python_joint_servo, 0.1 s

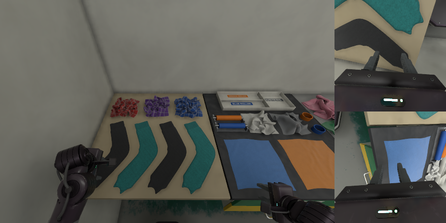R joints -42 0 49 136 -71 -40 135, 283 -365 868, 54 0 -84, 84 0 54, 36. L joints -22 13 -3 135 33 -99 65, 362 276 893, 25 6 -97, -97 5 -25, 56. Torso joints 758. Base. Head 0 46. Camera 132 1 1470, 70 0 -72, 0 -100 0
right.servo_j([-0.734, 0.004, 0.853, 2.373, -1.246, -0.692, 2.360])
right.gripper.move(0.036)
left.servo_j([-0.385, 0.223, -0.060, 2.354, 0.579, -1.731, 1.127])
left.gripper.move(0.056)
torso.move(0.758)
base.move(0.000, 0.000, 0.000)
head.move(0.000, 0.800)

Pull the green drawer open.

right.servo_j([-0.752, 0.016, 0.940, 2.252, -1.215, -0.569, 2.238])
